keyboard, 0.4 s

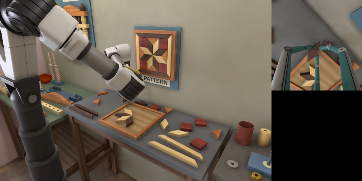R -63 502 1071, 5 99 9, 90 0 -43, 34, tips 0 -26 199, 15 9 197, -22 15 199. Base. Camera 563, -2 40 92, 100 4 0

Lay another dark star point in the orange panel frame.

> d34 f7 s73 q7 x15
